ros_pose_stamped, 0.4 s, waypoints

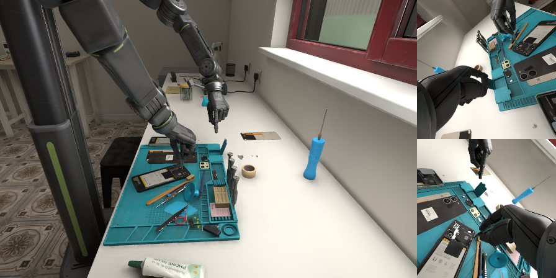R 274 -291 833, -7 7 -100, 99 15 -6, 1, tips 11 32 104, 21 47 106, 5 45 105, -8 34 52, -18 34 47. L 421 -119 842, -6 0 -100, -13 99 1, 0, tips 28 -65 79, 24 -89 104, 5 -33 54, -8 -32 49, -18 -31 46. Base. Camera 189 -866 1180, 24 86 -45, 96 -26 2
right_pose: {position: {x: 0.2744, y: -0.2910, z: 0.8328}, orientation: {x: -0.652, y: -0.756, z: -0.004, w: 0.047}}
right_gripper: {position: 0.0010}
right_thumb: {thumb_x: 0.0109, thumb_y: 0.0324, thumb_z: 0.1045}
right_index: {index_x: 0.0205, index_y: 0.0474, index_z: 0.1057}
right_middle: {middle_x: 0.0047, middle_y: 0.0446, middle_z: 0.1046}
right_ring: {ring_x: -0.0079, ring_y: 0.0338, ring_z: 0.0521}
right_little: {little_x: -0.0182, little_y: 0.0336, little_z: 0.0469}
left_pose: {position: {x: 0.4207, y: -0.1194, z: 0.8423}, orientation: {x: 0.063, y: -0.998, z: -0.003, w: 0.028}}
left_gripper: {position: 0.0000}
left_thumb: {thumb_x: 0.0277, thumb_y: -0.0652, thumb_z: 0.0791}
left_index: {index_x: 0.0236, index_y: -0.0891, index_z: 0.1042}
left_middle: {middle_x: 0.0046, middle_y: -0.0334, middle_z: 0.0537}
left_ring: {ring_x: -0.0079, ring_y: -0.0317, ring_z: 0.0494}
left_little: {little_x: -0.0182, little_y: -0.0313, little_z: 0.0462}
base: {forward: 0.0000, left: 0.0000, turn_left: 0.000}

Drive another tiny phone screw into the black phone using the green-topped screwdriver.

right_pose: {position: {x: 0.2753, y: -0.2913, z: 0.8330}, orientation: {x: -0.359, y: -0.932, z: 0.012, w: 0.047}}
right_gripper: {position: 0.0000}
right_thumb: {thumb_x: 0.0120, thumb_y: 0.0362, thumb_z: 0.1035}
right_index: {index_x: 0.0195, index_y: 0.0437, index_z: 0.1047}
right_middle: {middle_x: 0.0048, middle_y: 0.0441, middle_z: 0.1045}
right_ring: {ring_x: -0.0079, ring_y: 0.0339, ring_z: 0.0520}
right_little: {little_x: -0.0180, little_y: 0.0337, little_z: 0.0468}
left_pose: {position: {x: 0.4208, y: -0.1194, z: 0.8421}, orientation: {x: 0.063, y: -0.998, z: -0.003, w: 0.028}}
left_thumb: {thumb_x: 0.0277, thumb_y: -0.0653, thumb_z: 0.0789}
left_index: {index_x: 0.0240, index_y: -0.0923, index_z: 0.1023}
left_middle: {middle_x: 0.0046, middle_y: -0.0334, middle_z: 0.0536}
left_ring: {ring_x: -0.0079, ring_y: -0.0318, ring_z: 0.0493}
left_little: {little_x: -0.0181, little_y: -0.0313, little_z: 0.0461}
